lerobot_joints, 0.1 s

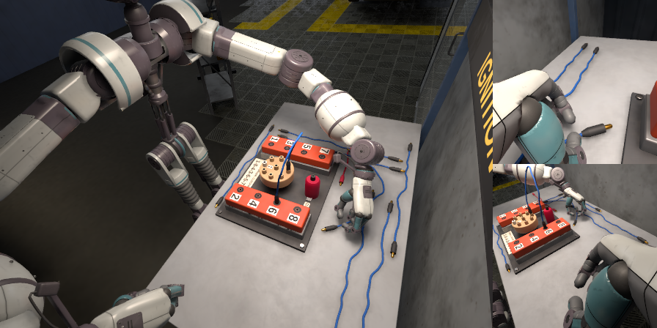R joints 18 81 -11 87 123 -88 -29, 464 -570 247, -49 34 -80, 74 64 -18, 6, tips 24 39 133, 26 77 135, 8 54 93. L joints 77 18 -90 56 116 -44 -22, 773 -89 26, -33 -28 -90, -65 76 0, 6, tips 24 -39 133, 27 -78 135, 9 -54 93. Torso joints 563. Base. Camera 800 -596 807, -43 57 -70, 87 48 -14
{"right_j1.pos": 18.3, "right_j2.pos": 81.5, "right_j3.pos": -10.6, "right_j4.pos": 86.5, "right_j5.pos": 122.9, "right_j6.pos": -87.6, "right_j7.pos": -29.1, "right_grip.pos": 5, "right_thumb_x.pos": 24.4, "right_thumb_y.pos": 39.4, "right_thumb_z.pos": 133.4, "right_index_x.pos": 26.3, "right_index_y.pos": 77.3, "right_index_z.pos": 135.1, "right_middle_x.pos": 8.1, "right_middle_y.pos": 54.4, "right_middle_z.pos": 93.2, "left_j1.pos": 77.1, "left_j2.pos": 17.6, "left_j3.pos": -89.9, "left_j4.pos": 56.4, "left_j5.pos": 115.6, "left_j6.pos": -44.2, "left_j7.pos": -21.7, "left_grip.pos": 5, "left_thumb_x.pos": 24.4, "left_thumb_y.pos": -39.0, "left_thumb_z.pos": 132.9, "left_index_x.pos": 26.6, "left_index_y.pos": -77.6, "left_index_z.pos": 135.1, "left_middle_x.pos": 8.8, "left_middle_y.pos": -53.9, "left_middle_z.pos": 92.9, "t1.pos": 563.1, "forward.pos": 0.0, "left.pos": 0.0, "turn_left.pos": 0.0}

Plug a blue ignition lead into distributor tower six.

{"right_j1.pos": 18.3, "right_j2.pos": 81.5, "right_j3.pos": -10.5, "right_j4.pos": 86.5, "right_j5.pos": 123.0, "right_j6.pos": -87.5, "right_j7.pos": -29.1, "right_grip.pos": 5, "right_thumb_x.pos": 24.3, "right_thumb_y.pos": 39.3, "right_thumb_z.pos": 133.4, "right_index_x.pos": 26.7, "right_index_y.pos": 77.4, "right_index_z.pos": 135.1, "right_middle_x.pos": 8.0, "right_middle_y.pos": 54.4, "right_middle_z.pos": 93.3, "left_j1.pos": 76.5, "left_j2.pos": 17.8, "left_j3.pos": -90.1, "left_j4.pos": 57.9, "left_j5.pos": 115.1, "left_j6.pos": -43.2, "left_j7.pos": -20.5, "left_grip.pos": 5, "left_thumb_x.pos": 23.7, "left_thumb_y.pos": -38.7, "left_thumb_z.pos": 133.7, "left_index_x.pos": 26.6, "left_index_y.pos": -77.7, "left_index_z.pos": 135.0, "left_middle_x.pos": 8.8, "left_middle_y.pos": -53.9, "left_middle_z.pos": 93.0, "t1.pos": 563.0, "forward.pos": 0.0, "left.pos": -0.1, "turn_left.pos": 0.0}
